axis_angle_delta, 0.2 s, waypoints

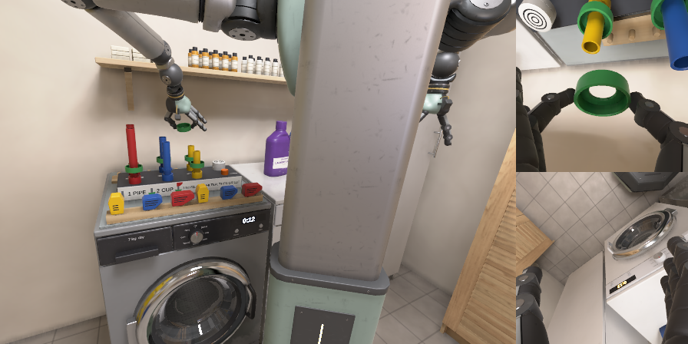R 325 -350 303, 0 -1 -100, 0 100 -1, 126, tips 0 -75 145, 23 74 147, 0 74 147, -23 74 147. L 412 543 268, 58 9 -81, -25 97 -7, 51, tips 0 36 145, 23 -86 142, 0 -33 146, -23 -86 142. Base. Camera -567 105 409, 95 11 -30, 14 -99 6

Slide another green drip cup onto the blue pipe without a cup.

right position: 0.0 0.0 0.0
left position: -3.9 -0.6 2.2; rotation: 0.41 0.40 -0.82 8.5; gripper: 3.7; thumb: 0.0 -1.3 -0.2; index: 0.0 0.0 0.0; middle: 0.0 2.0 -0.4; ring: 0.0 0.0 0.0
base: 0.0 0.0 0.0
